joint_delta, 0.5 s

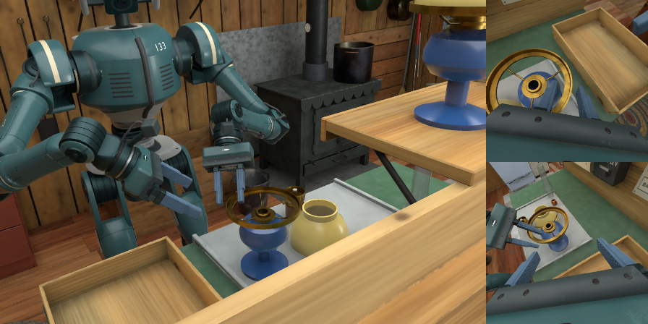R joints 56 36 -40 89 -93 72 -34, 568 -111 265, 27 72 -64, 94 -35 0, 110. L joints 41 23 -50 113 -151 78 17, 507 15 185, 60 -39 -70, -65 -75 -14, 37. Torso joints 439. Base. Camera 1185 -395 642, -76 50 -42, 57 82 -4

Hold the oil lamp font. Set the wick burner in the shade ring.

R338509516620417296544500 L558539573508638680542543 B500500500
